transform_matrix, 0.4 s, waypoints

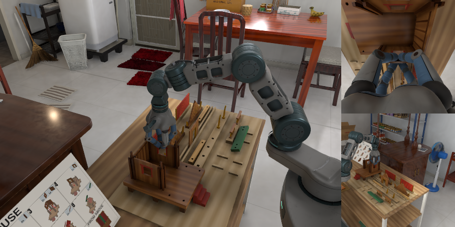R 633 12 173, 0 0 -100, 65 -76 0, 8, tips 0 -13 156, 13 0 156, 0 13 157, -14 0 156. Base. Camera 290 747 870, 31 -76 -57, -93 -37 -2
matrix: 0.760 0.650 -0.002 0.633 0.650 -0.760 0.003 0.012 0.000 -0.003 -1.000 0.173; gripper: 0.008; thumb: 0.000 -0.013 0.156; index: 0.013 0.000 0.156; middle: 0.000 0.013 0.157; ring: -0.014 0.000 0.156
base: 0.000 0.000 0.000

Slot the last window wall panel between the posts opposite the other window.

matrix: 0.760 0.650 -0.002 0.633 0.650 -0.760 0.003 0.012 0.001 -0.003 -1.000 0.173; gripper: 0.031; thumb: 0.000 -0.027 0.157; index: 0.026 0.000 0.157; middle: 0.000 0.027 0.157; ring: -0.027 0.000 0.157
